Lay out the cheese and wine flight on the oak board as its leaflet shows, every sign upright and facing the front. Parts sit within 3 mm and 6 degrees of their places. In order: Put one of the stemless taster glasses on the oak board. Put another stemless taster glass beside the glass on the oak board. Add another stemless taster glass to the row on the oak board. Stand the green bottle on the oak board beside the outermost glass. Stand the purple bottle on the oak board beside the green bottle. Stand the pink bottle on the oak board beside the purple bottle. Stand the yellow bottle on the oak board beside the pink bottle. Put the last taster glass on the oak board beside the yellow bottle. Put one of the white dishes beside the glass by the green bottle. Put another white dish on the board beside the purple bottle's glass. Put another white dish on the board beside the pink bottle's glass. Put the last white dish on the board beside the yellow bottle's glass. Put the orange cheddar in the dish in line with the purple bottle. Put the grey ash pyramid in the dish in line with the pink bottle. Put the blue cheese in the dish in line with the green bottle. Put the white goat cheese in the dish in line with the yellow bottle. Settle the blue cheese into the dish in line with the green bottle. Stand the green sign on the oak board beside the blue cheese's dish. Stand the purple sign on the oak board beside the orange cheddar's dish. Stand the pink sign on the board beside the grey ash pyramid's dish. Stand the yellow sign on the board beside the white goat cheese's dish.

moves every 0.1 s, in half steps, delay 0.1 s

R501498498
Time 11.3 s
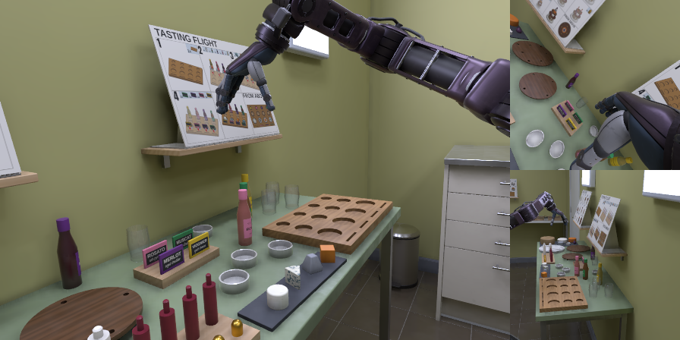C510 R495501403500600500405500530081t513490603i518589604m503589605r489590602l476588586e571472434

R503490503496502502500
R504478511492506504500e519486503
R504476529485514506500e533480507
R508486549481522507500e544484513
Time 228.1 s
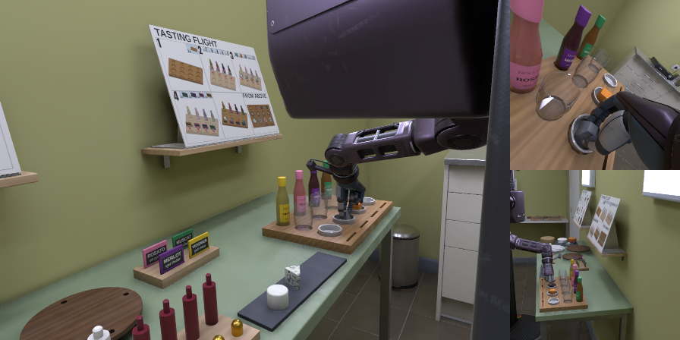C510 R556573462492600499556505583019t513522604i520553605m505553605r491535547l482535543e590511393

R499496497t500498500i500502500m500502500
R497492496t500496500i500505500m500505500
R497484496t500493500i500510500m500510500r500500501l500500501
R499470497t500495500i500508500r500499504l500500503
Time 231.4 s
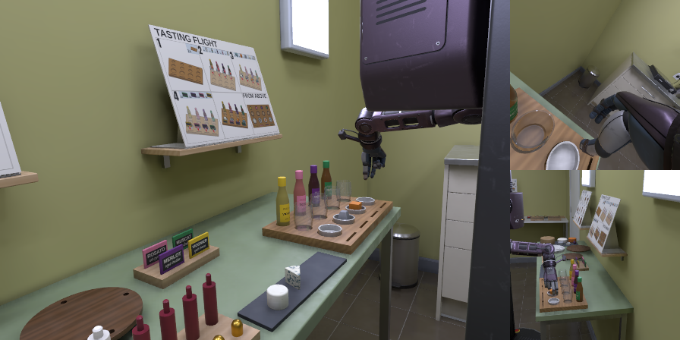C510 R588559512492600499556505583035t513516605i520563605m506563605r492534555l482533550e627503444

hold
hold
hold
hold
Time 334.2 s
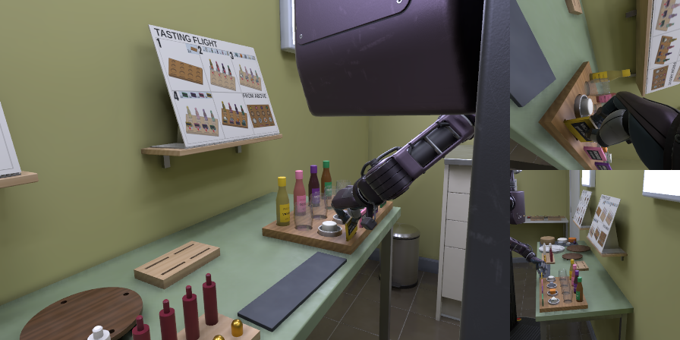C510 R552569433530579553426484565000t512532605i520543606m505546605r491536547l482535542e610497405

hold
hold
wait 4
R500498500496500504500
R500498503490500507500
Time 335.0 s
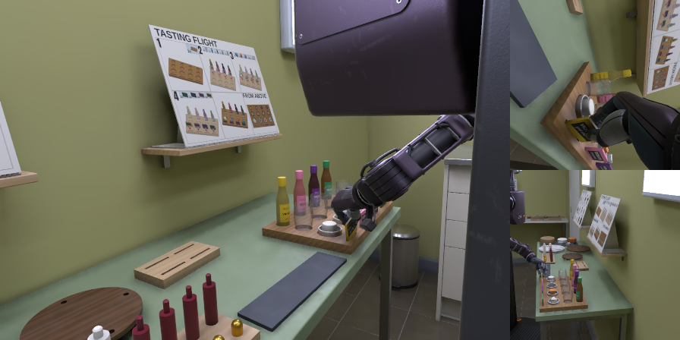C510 R552570432529580552426484565000t512532605i520543606m505546605r491536547l482535542e610497404

R500498503486498509500
R500498503485498510500
R500498503487498510500
R501500501489500509500
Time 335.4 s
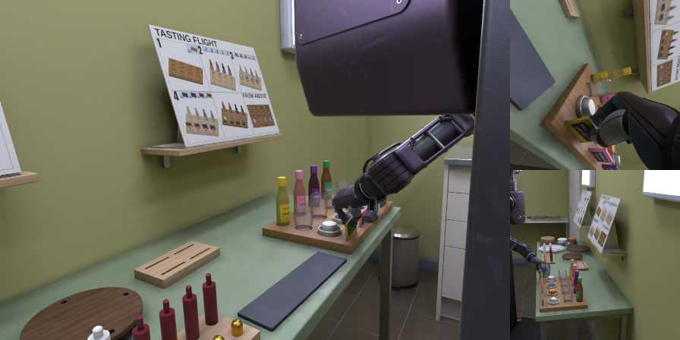C510 R552570433523586545426486566000t512532605i520543606m505546605r491536547l482535542e613494404

R500502503490500507500
R501504504492500506500
R501506504
R499506501
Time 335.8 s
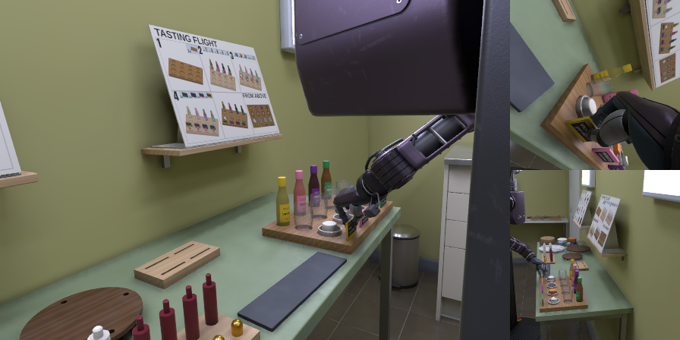C510 R553571434520590540427487566000t512532605i520543606m505546605r491536547l482535542e614492403

R499504499
R499502499500500500500
hold
hold
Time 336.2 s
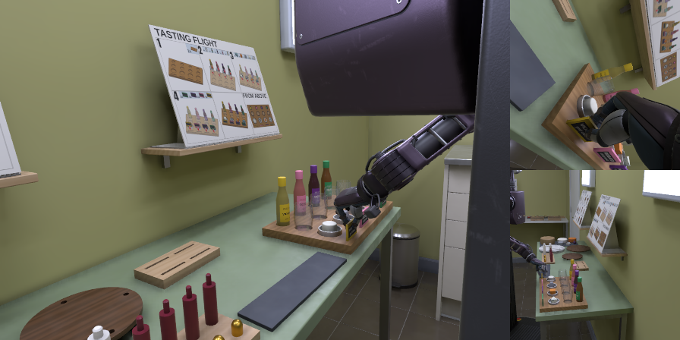C510 R552571434519590540426487566000t512532605i520543606m505546605r491536547l482535542e614492403

Rt503510496i499495498m500496498
R497502500t500499500i500501500m500499500
Rt500498500i500502500m500502500
R497498497t500496500i499504500m500504500
R496482493t501492500i500512500m500510500r500500501l500500501
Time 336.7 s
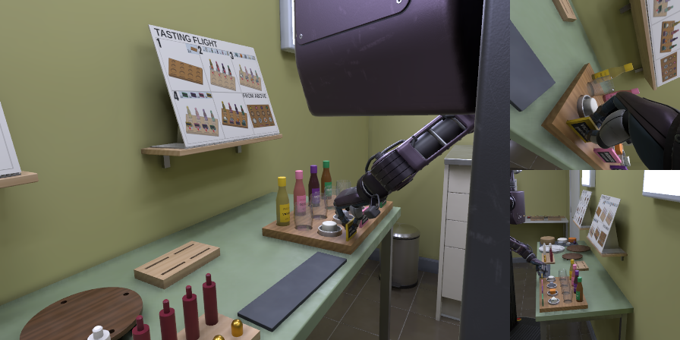C510 R552571434520590540426486566004t511529605i520544606m505547605r491536547l482535542e614493403

R493460490i500511500r501497503l501498504
R490432487t501497500i500507500m500504500r500498505l500499503
R491416486r500499503l501498505
R491420489r500500502
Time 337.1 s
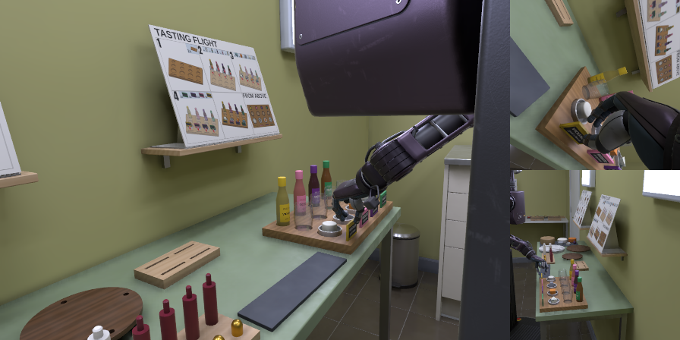C510 R551562432519590540427486566019t512523605i520555606m505555605r492534551l482534546e617488403

R496440493r500500502l501499503
R497466497
Rr500500502l500500501
Rr500500502l500500501
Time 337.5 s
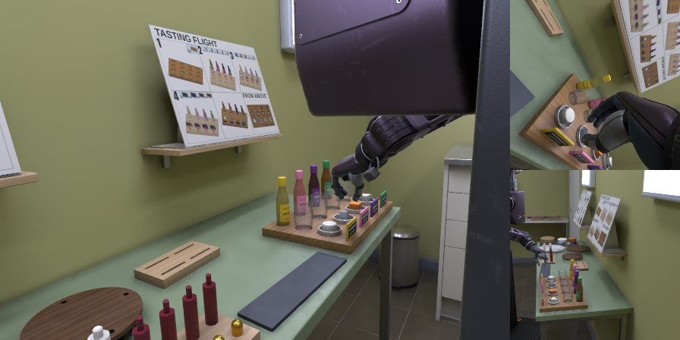C510 R551552431520590540427487566018t513524605i520555606m505554605r492534553l482533549e620484402

hold
Rr500500502
Rr500500501
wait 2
R497476500t500489500i500511499m500512500
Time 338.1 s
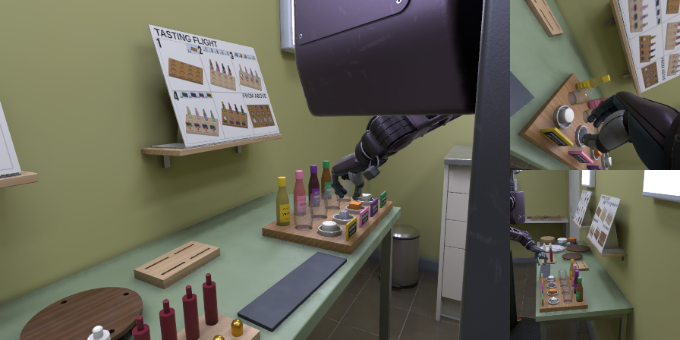C510 R551552431520590540427486566018t513524605i520555606m505554605r492534555l482533550e620484402

R497456500t500477500i500523499m500524500
R499446499t500467498i500530499m500532500
R500454497m500525500
R499472499t500485498
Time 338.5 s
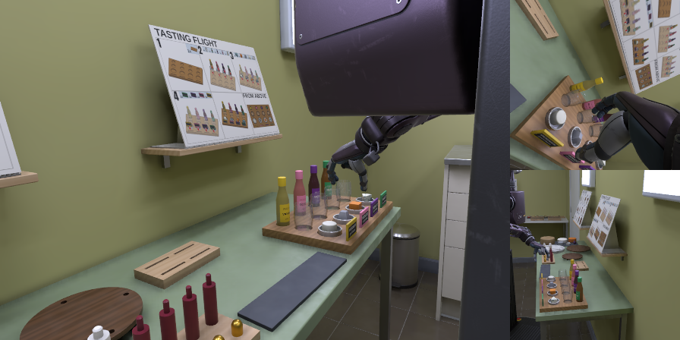C510 R551543431519590540427486566078t513494604i520584605m505585606r492534555l482533550e622480401

Ri500505499
Rt500499500
hold
Ri500501500
hold
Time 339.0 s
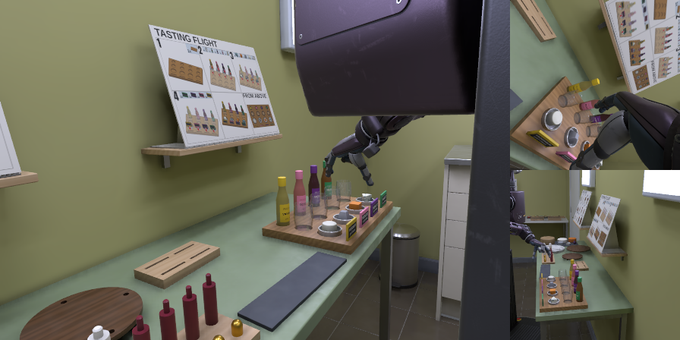C510 R551542431520590540427486566081t513490603i520589604m505590605r492534555l482533550e622480400

hold
hold
hold
hold
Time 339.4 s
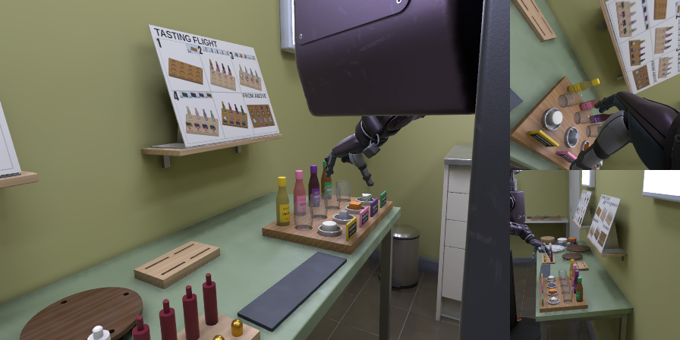C510 R551542431520590540427486566081t513490603i520589604m505590605r492534555l482533550e622480400

hold
hold
hold
hold
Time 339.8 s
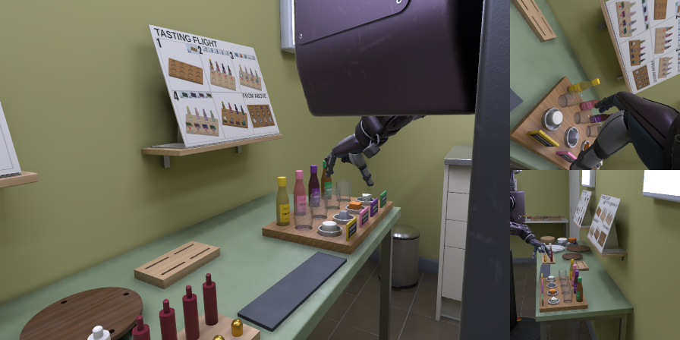C510 R551542431520590540427486566081t513490603i520589604m505590605r492534555l482533550e622480400

done
